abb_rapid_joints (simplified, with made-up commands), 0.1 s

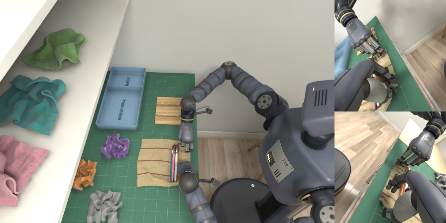R joints 39 75 -49 120 103 -60 -47, 397 -243 812, 1 2 -100, 17 98 2, 40, tips 15 20 124, 24 74 125, 6 75 125, -10 40 66, -22 39 59. L joints 63 19 -72 99 83 -67 -28, 427 -80 811, 0 -3 -100, 17 99 -3, 2, tips 15 -39 124, 24 -56 125, 6 -56 125, -10 -41 64, -21 -39 58. Torso joints 587. Base. Camera 581 355 1840, -8 -62 -78, -99 12 0
T_ROB_R: MoveAbsJ [39.3,74.6,-48.8,119.6,102.6,-60.1,-47.3], v10, fine, tool0;
T_ROB_R: g_MoveTo 39.9;
T_ROB_R: Set_thumb [14.9,19.7,124.0];
T_ROB_R: Set_index [24.1,74.5,125.3];
T_ROB_R: Set_middle [6.1,74.6,125.0];
T_ROB_R: Set_ring [-10.0,40.3,66.2];
T_ROB_R: Set_little [-21.5,39.3,59.4];
T_ROB_L: MoveAbsJ [63.0,19.0,-72.0,99.3,82.9,-66.9,-27.7], v10, fine, tool0;
T_ROB_L: g_MoveTo 1.6;
T_ROB_L: Set_thumb [14.6,-39.3,123.9];
T_ROB_L: Set_index [23.7,-55.8,125.4];
T_ROB_L: Set_middle [6.3,-55.9,124.8];
T_ROB_L: Set_ring [-9.7,-40.7,64.4];
T_ROB_L: Set_little [-20.9,-39.5,58.2];
Set_torso [587.3];
Set_base [0.0,0.0,0.0];

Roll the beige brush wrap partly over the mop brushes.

T_ROB_R: MoveAbsJ [39.0,74.6,-49.0,119.3,102.3,-60.0,-47.6], v20, fine, tool0;
T_ROB_R: g_MoveTo 43.5;
T_ROB_R: Set_thumb [15.4,17.7,124.0];
T_ROB_R: Set_index [24.1,76.5,125.3];
T_ROB_R: Set_middle [6.1,76.6,125.0];
T_ROB_R: Set_ring [-10.1,40.6,65.6];
T_ROB_R: Set_little [-20.9,39.6,58.5];
T_ROB_L: Set_thumb [14.7,-39.3,123.9];
T_ROB_L: Set_index [23.6,-55.0,125.1];
T_ROB_L: Set_middle [6.3,-56.0,124.8];
T_ROB_L: Set_ring [-9.9,-40.8,63.9];
T_ROB_L: Set_little [-20.6,-39.5,58.3];
